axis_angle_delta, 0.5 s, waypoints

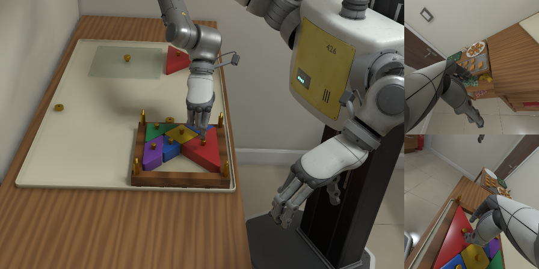R 446 -30 99, -3 3 -100, 53 85 1, 18, tips 15 27 134, 16 74 136, 6 47 79, -11 43 71. L 472 424 234, 0 0 -100, -100 0 0, 104, tips 9 10 133, 25 -112 135, 6 -113 135, -11 -113 131. Base. Camera 943 894 810, -39 -72 -57, -90 43 6

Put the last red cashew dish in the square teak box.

right position: 0.2 -3.7 1.9; rotation: -0.10 -0.08 -0.99 15.7; gripper: 1.0; thumb: 0.1 0.7 -0.1; index: 0.0 -0.7 -0.1; middle: 0.0 0.0 0.0; ring: 0.0 0.0 0.0
left position: 0.0 0.0 0.0; rotation: 0.44 0.88 0.17 0.2
base: 0.0 0.0 0.0
